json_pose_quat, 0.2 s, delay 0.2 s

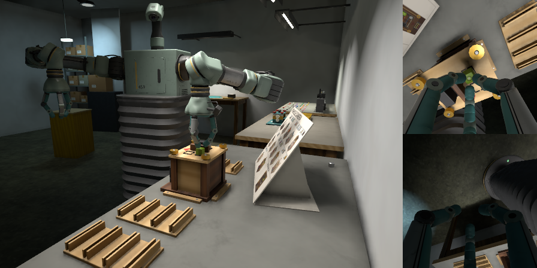R 363 -277 231, 0 0 -100, -49 87 0, 36, tips 0 -26 146, 23 13 146, -23 14 146. L 396 358 179, -1 0 -100, 100 -10 -1, 15, tips 0 14 147, 14 -8 147, -14 -8 147. Base. Camera 1148 637 387, -92 -34 -22, -35 94 1
{"right": {"position": [0.363, -0.277, 0.231], "rotation": [0.001, -0.255, 0.967, -0.001], "gripper": 0.036, "thumb": [0.000, -0.026, 0.146], "index": [0.023, 0.013, 0.146], "middle": [-0.023, 0.014, 0.146]}, "left": {"position": [0.396, 0.358, 0.179], "rotation": [0.003, -0.741, -0.672, 0.002], "gripper": 0.015, "thumb": [0.000, 0.014, 0.147], "index": [0.014, -0.008, 0.147], "middle": [-0.014, -0.008, 0.147]}, "base": [0.000, 0.000, 0.000]}

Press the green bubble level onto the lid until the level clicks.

{"right": {"position": [0.363, -0.278, 0.231], "thumb": [0.000, -0.025, 0.146], "middle": [-0.023, 0.013, 0.146]}, "left": {"gripper": 0.000, "thumb": [0.000, 0.006, 0.147], "index": [0.007, -0.004, 0.147], "middle": [-0.008, -0.005, 0.147]}}
